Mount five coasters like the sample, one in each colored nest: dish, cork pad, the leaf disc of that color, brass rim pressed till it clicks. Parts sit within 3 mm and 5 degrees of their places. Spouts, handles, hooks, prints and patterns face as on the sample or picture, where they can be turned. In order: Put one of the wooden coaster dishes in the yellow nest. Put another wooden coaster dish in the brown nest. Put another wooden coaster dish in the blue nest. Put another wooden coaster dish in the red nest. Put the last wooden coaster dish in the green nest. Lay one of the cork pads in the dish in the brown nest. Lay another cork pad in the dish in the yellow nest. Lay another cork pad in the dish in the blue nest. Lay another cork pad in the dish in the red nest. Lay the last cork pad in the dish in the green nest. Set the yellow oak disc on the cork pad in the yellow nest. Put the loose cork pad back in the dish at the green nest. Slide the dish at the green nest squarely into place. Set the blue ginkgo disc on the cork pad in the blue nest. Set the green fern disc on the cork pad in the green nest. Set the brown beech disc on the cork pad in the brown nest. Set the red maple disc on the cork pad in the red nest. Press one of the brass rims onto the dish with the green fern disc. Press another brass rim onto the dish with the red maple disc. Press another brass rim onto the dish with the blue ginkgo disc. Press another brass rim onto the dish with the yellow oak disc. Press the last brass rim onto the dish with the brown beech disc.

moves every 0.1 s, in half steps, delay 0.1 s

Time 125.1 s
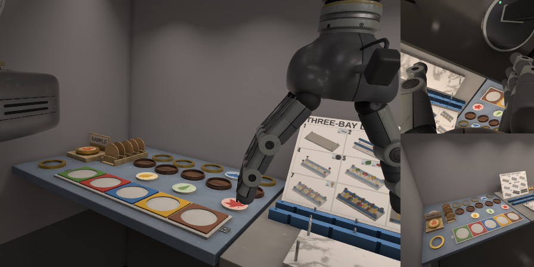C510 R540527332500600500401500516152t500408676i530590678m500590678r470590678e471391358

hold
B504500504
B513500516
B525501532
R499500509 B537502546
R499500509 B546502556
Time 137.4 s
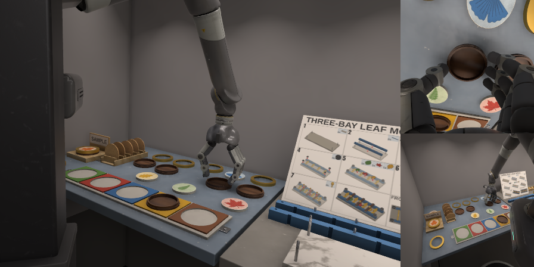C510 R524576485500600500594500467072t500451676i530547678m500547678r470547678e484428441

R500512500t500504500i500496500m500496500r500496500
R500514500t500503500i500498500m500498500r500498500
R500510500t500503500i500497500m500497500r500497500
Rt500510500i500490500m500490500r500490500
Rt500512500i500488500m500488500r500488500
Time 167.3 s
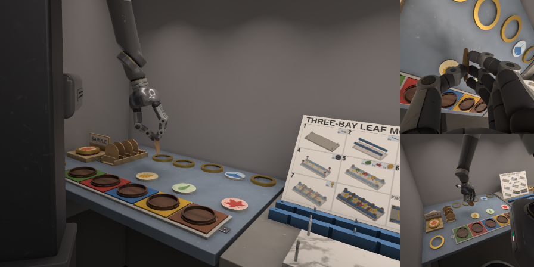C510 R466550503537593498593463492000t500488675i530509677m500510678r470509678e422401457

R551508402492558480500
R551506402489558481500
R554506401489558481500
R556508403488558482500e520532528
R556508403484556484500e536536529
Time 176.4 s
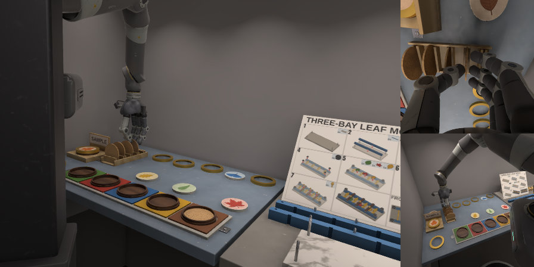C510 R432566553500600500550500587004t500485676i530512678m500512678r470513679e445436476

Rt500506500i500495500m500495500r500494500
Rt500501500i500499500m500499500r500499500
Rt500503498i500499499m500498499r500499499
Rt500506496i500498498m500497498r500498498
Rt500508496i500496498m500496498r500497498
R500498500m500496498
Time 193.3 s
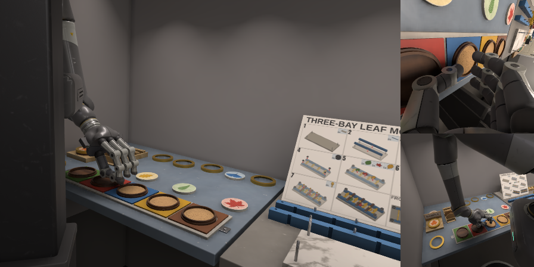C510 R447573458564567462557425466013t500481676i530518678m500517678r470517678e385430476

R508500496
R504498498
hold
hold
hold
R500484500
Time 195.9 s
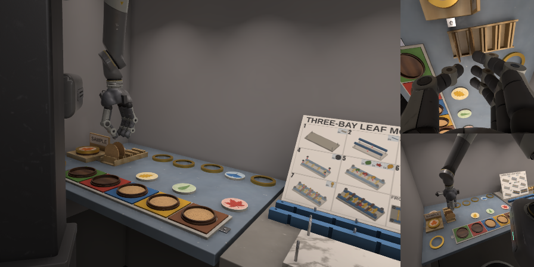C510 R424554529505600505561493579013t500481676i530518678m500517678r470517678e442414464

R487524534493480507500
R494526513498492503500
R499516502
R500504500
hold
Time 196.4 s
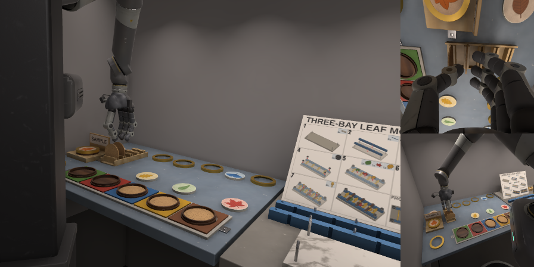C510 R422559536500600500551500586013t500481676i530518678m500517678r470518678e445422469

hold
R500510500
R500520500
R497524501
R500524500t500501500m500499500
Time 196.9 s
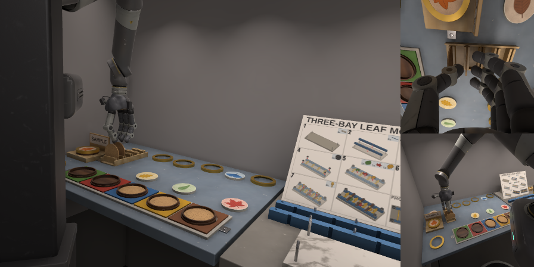C510 R422562536500600500551500586013t500481676i530518678m500517678r470518678e444424470

R500520500t500504499i500499500m500498499r500498499
R500514500t500504500i500497500m500496500r500496500
Rt500505500i500496500m500495500r500495500
Rt500505500i500496500r500496500
Rt500505500i500496500m500495500r500495500
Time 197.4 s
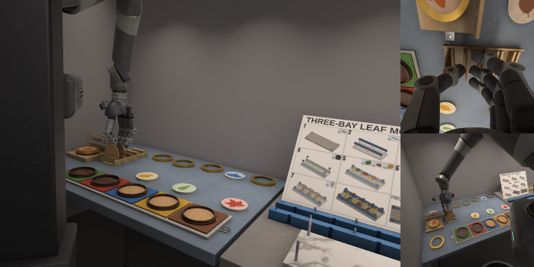C510 R422566536500600500551500586005t500485676i530515678m500513678r470514678e444426471

Rt500505500i500496500m500495500r500495500
Rt500501500i500495500m500495500r500495500
Rm500500499r500500499
Rt500502499i500501500m500498499r500499499
Rt500506497i500500499m500497498r500498499
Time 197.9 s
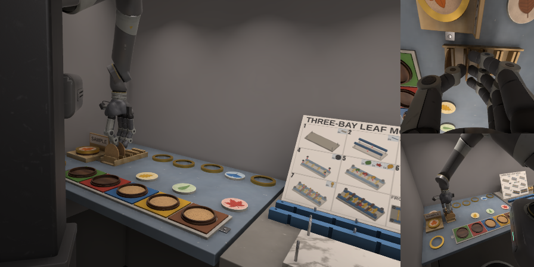C510 R422566536500600500551500586001t500487677i530509678m500511679r470510678e444425471

Rt500509497i500498499m500495499r500496499
R500498500t500510496i500497499m500494498r500495499
R500484500
R500464500t500508497r500495498
R502440497501502498500
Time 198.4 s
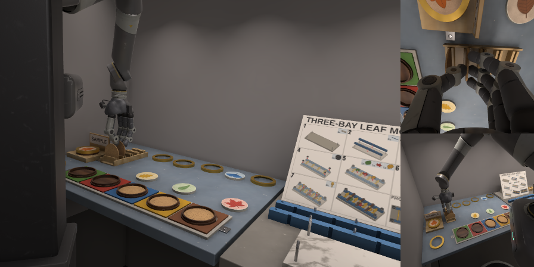C510 R422562536500600500551500586000t500489676i530510678m500510679r470510678e444423470

R508428491501508498500
R526446476508524496500e499446458
R543472461514540490500e482442459
R548492450514548486500e450442467
R540500447514552483500e428452478
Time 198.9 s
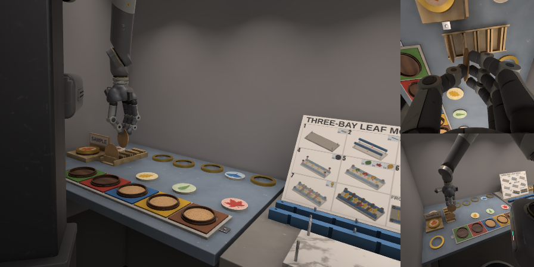C510 R430551528508599508572488569000t500489676i530510678m500510679r470509678e438407460

R524504446513554480500e414464488
R511506445512554479500e406474497
R501508445510554478500
R494508445507554476500
R489510444503556473500
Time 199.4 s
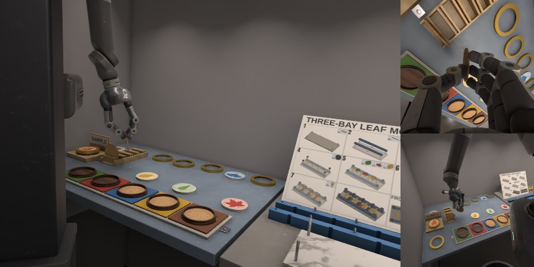C510 R433552513532594508592467522000t500489676i530510678m500510679r470509678e414401458

R487510441502558472500
R486512438498562470500i500496498r500497499
R488512436496564471500
R488514436493564471500
R489514437487564472500
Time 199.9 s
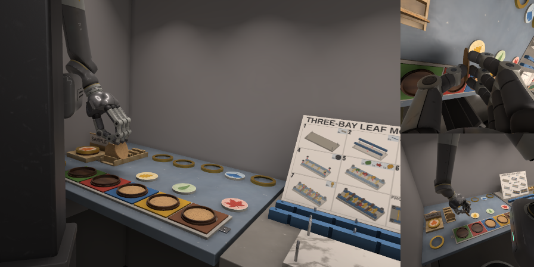C510 R431555495553583481578444471000t500489676i530509677m500510679r470509678e395409464

R489514437483564474500
R489514437481564478500
R491516438480562479500
R495528446481554485500
R497538457483544489500e526568544
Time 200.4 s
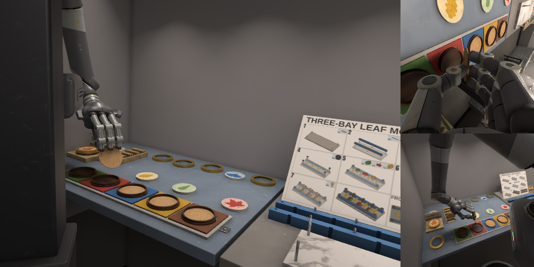C510 R428559478545566440539425447000t500489676i530509677m500510679r470509678e393425475

R498540474489526495500
R498534489496510499500
R498518496
R500506500500500500500
hold
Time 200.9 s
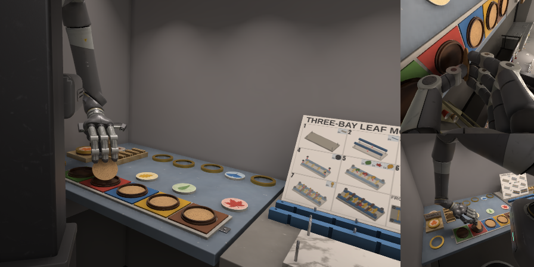C510 R428566474539561431530421447000t500489676i530509677m500510679r470509678e396434480

hold
R502514501
R504526501
R506526499
R503518499
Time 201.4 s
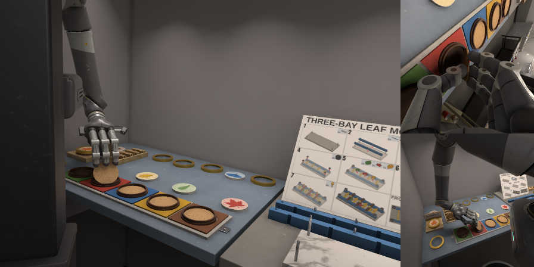C510 R429570474539561431530421447000t500489676i530509677m500510679r470509678e396438482

R500514500
R498514503
R498512503
R499508502t500506497i500497499m500495498r500498499
Rt500502499i500499500m500498500r500499500
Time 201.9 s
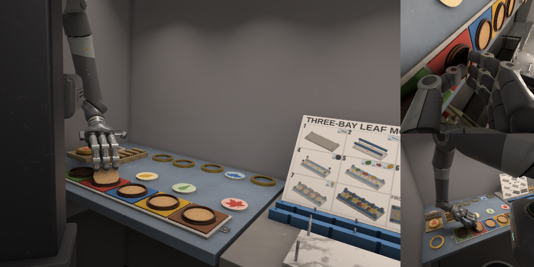C510 R428573475539561431530421447000t500488676i530509677m500510678r470510678e396441483

R500498500t500499500i500501500m500501500r500501500
R498496503t500498500i500502500m500502500r500502500
R495496504t500497500i500504500m500504500r500504500
R494498506502500501500t500496500i500505500m500505500r500505500
R493498507503500502500t500494500i500506501m500506500r500506500
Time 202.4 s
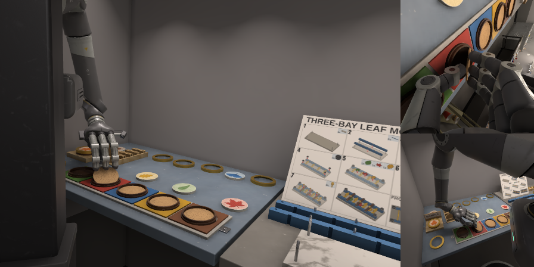C510 R427573476539562432531421446006t500484677i530513677m500514679r470513678e395440483

R494500508505502503500t500496499
R494500508507500504500
R495500511507500504500
R492500512506500502500m500500499
R493500510
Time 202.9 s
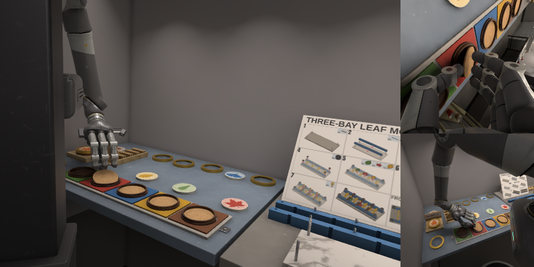C510 R425573479537567435533425442014t500481676i530517678m500518678r470517678e396437482

R496500507
R501500498
R504500493
R506500492
R505500489e512496501
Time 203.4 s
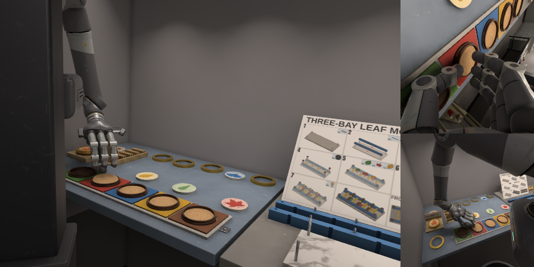C510 R426573478537567435533426442014t500481676i530517678m500518678r470517678e396437482

R503498492e512494501
R502498497e503496499
hold
hold
hold
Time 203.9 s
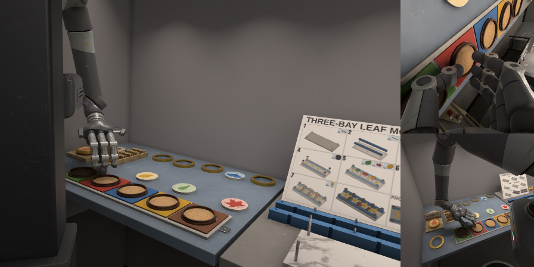C510 R426573477537567435533426442014t500481676i530517678m500518678r470517678e397436482

R500482500
R499464502502498501500
R497442508503490502500
R496426517507478504500
R492432530512460511500
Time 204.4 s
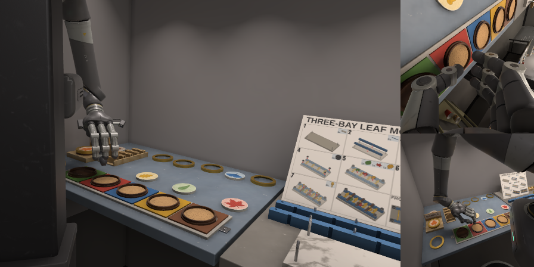C510 R426561479541570441539428442014t500481676i530517678m500518678r470517678e395425476

R489452541516444516500e485424444
R488474547517436518500e491436448
R489488548514434519500e497450457
R491496549512434522500
R491498549509434526500
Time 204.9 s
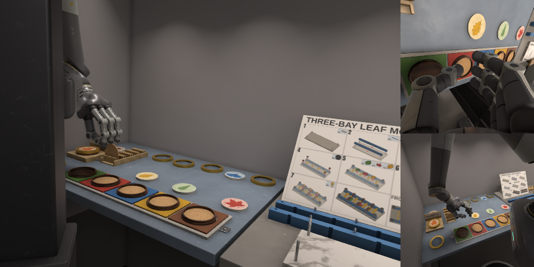C510 R423554493550584480579446470014t500481676i530517678m500518678r470517678e394408463

R493498550507436526500
R493498550504436527500
R494500552501434527500
R494498552497434527500
R495498550493438524500
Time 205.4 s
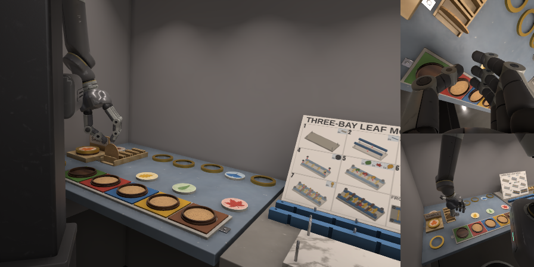C510 R420554508530595507592469525014t500481676i530517678m500518678r470517678e406401458

R498500549492444523500
R498500549490446522500e609516510
R498500547487446520500e611528514
R498504547485446519500
R495510547483446518500
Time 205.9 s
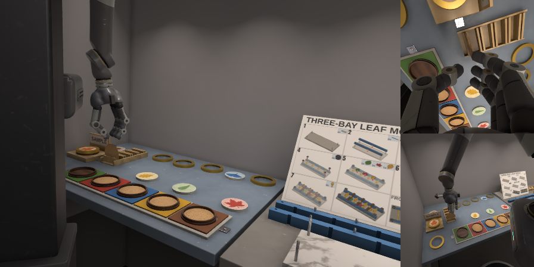C510 R419554521507600506569490572014t500481676i530517678m500518678r470517678e432406461

R495518540486454514500
R496524524493474507500
R499524509498490503500
R499514502
R501504498
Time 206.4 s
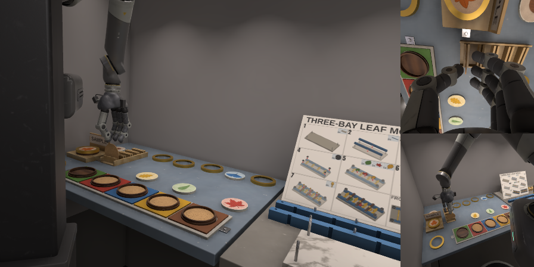C510 R418559527500600500551500586014t500481676i530517678m500518678r470517678e441416466

hold
hold
R500510500
R500520500500502500500
R500524500
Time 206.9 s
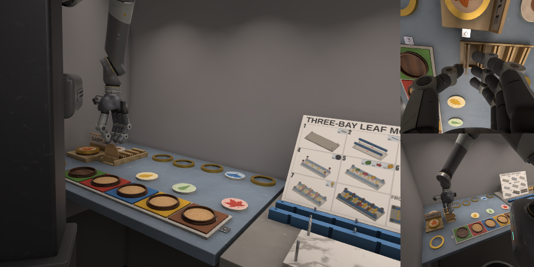C510 R418562527500600500551500586014t500481676i530517678m500518678r470517678e441417467

R500524500t500502500i500498500m500498500r500498500
R500520500t500502499i500498499m500499500
R500512500t500503500i500496500m500498500r500497500
R500506500t500504500i500495500m500496500r500495500
Rr500495500
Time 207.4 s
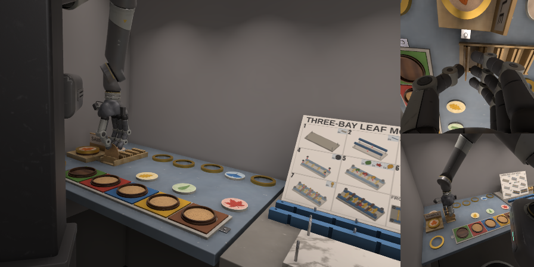C510 R418566527500600500551500586009t500483675i530514678m500516678r470514678e441420469

Rt500504500i500495500m500496500r500495500
Rt500504500i500495500m500496500r500495500
Rt500504500i500495500m500496500r500495500
Rt500499501i500499500m500496501r500499500
Rt500501500i500499499m500501500r500498499
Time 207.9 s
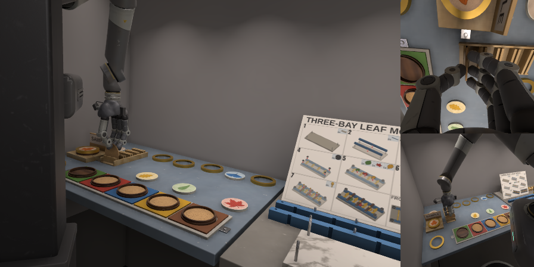C510 R418566527500600500551500586001t500486676i530509679m500510679r470509679e441420469

Rt500504498i500497498m500500499r500497498
Rt500507497i500496498m500499498r500496498
R500498500t500509496i500495498m500497498r500496498
R500484500t500508497
R498468499e506482484
R498446496501502498500r500495498e503466473
R498432492504504498500
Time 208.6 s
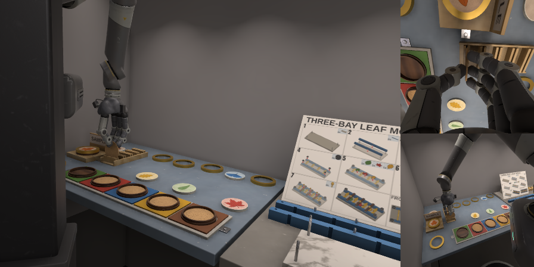C510 R418561527500600500552500586000t500487676i530508678m500510677r470509678e441415466

R490448472513508492500
R481476453520514485500
R478494454520514485500
R482502462516512487500
R489506466513512487500e425478486
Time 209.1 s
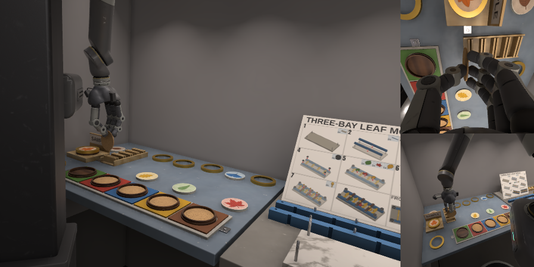C510 R414552518511598514559482579000t500488675i530508678m500510677r470509678e423401457

R488506468513510487500e428486488
R485506468515510488500e423488489
R485506466515512488500e419492489
R486506464514512486500e423498489
R485506461514514483500e435504493
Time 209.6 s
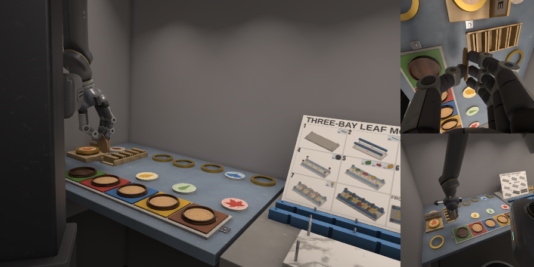C510 R411554509524594526564465569000t500488675i530508678m500510677r470509678e402398454

R484508460516514484500e450510500
R482508462516514484500e457514507
R483508464516514484500e453518509
R476512450521518476500e425534512
R469516428525524466500e387560513
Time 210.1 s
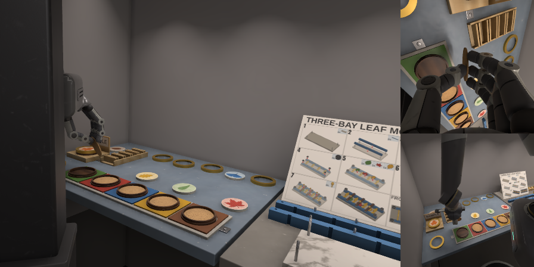C510 R407556498542584535565446553000t500488675i530508678m500510677r470509678e387403455

R466522424525524463500
R472534438521520468500
R485542458513516477500
R493540478505508489500
R497528493501502496500
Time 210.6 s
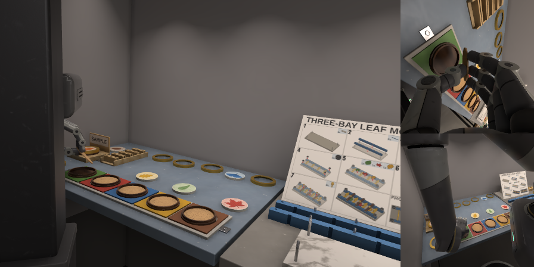C510 R400563483568562538554422530000t500488675i530508678m500510677r470509678e361423459

R501512498
R500502500
hold
hold
R497516501
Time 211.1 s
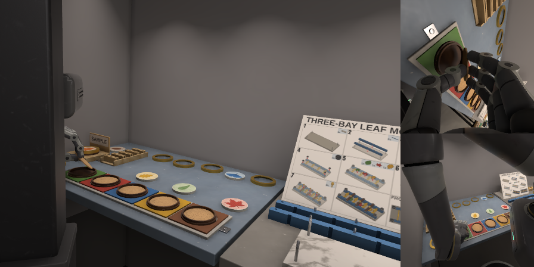C510 R400566482569562538554421530000t500488675i530508678m500510677r470509678e360425460

R495530504
R499528504
R502518504502500501500
R502512501
R498512499
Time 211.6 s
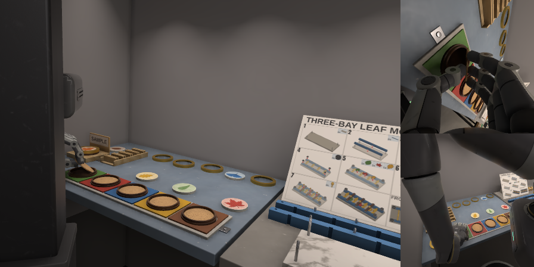C510 R400572483569561538554421530000t500488676i530509678m500510677r470509678e358431462

R498512499
R500510500t500505498i500497499m500498500r500497499
R502504501t500502499i500499500m500499500r500499500
R501500503t500499500i500501500m500501500r500501500
R500498500t500499500i500502500m500503500r500502500
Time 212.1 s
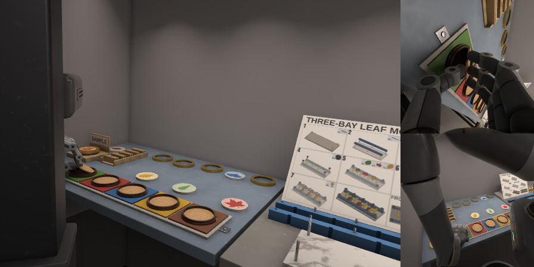C510 R399573482569561538554421530001t500486676i530509678m500510677r470509678e357432462

R498496496t500497500i500504500m500504500r500504500
R494498494499500502500t500496500i500505500m500505500r500505500
R493498493498500503500t500495500i500507500r500507500
R493498493497500505500m500503501r500505500
R492500494496500507500m500503501
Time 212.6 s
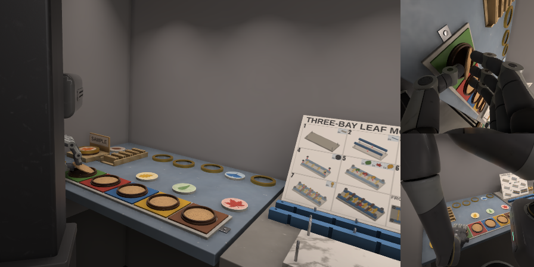C510 R397573481567564538556423531011t500481676i530516678m500515677r470516678e358430461

R490500493497500505500
R490500493497500505500
R492500494
R495500497
R500500500
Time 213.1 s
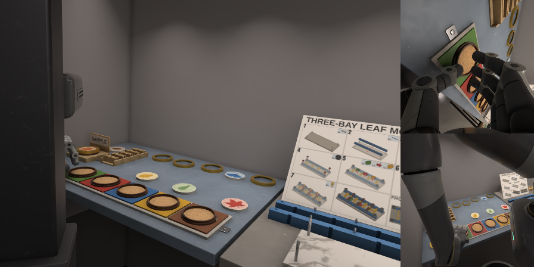C510 R395573479565567536558426533014t500480676i530518678m500517678r470517678e359429461

R507500504
R510500507
R508500506
R505500503
R504498501
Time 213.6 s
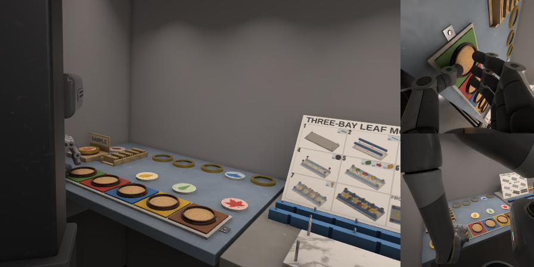C510 R397573480565567536558426533014t500480676i530518678m500517678r470517678e360429462

hold
R500498500
hold
hold
R506494502499500502500t500496500i500504500m500504500r500504500
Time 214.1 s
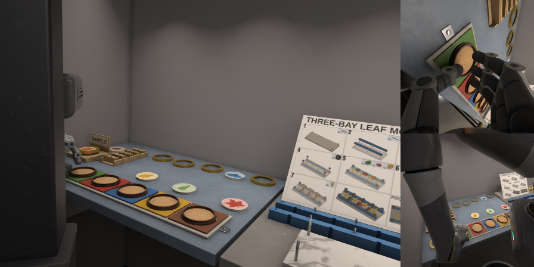C510 R397573480565567536558426533014t500480676i530518678m500517678r470517678e360428462

R515488503497498505500t500488500i500512500m500513500r500513500e529480507
R528490505494494508500t500480500i500520500m500520500r500520500e568476529
R540496505494490513500t500480500i500520500m500520500r500520500e601480546
R545498509493490514500i500513500m500513500r500513500e608480544
R551498510489488517500t500490500e612474530
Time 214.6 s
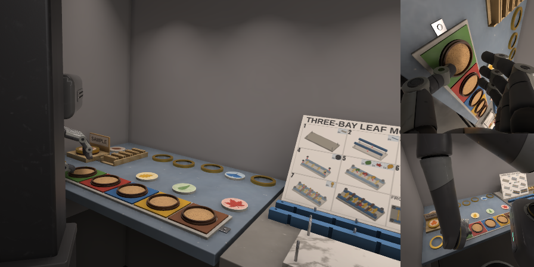C510 R405571482557574536562433540054t500461676i530539678m500539678r470539678e380422469

R561500510487484520500e617466516
R570498511485482522500t500498500e618460500
R578498514483482522500
R585498516479480524500
R594498515476478525500
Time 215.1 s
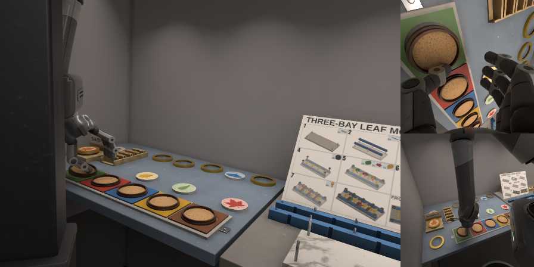C510 R421570486533589531566455560064t500453676i530541678m500541678r470541678e413411468

R614502509474478521500t500504500
R601502518474476521500
R587498518475478519500t500501500
R575496517476480518500
R574498519477482516500
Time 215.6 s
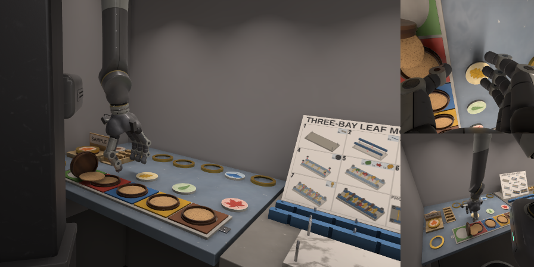C510 R448571489509599512557484581061t500457676i530541678m500541678r470541678e432406461

R564510516481484514500e475532537
R551524510483486510500e479548546
R532530507488492507500e487546542
R514528504494496501500e497534527
R503518499e502516511
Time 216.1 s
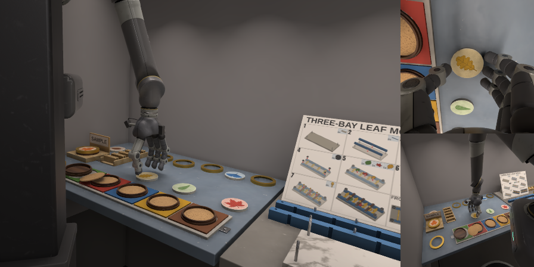C510 R460577492500600500549500587061t500457676i530541678m500541678r470541678e428416470

Re503504502
R498500499
hold
hold
R500506500
R500512500t500503500i500497500m500498500r500497500
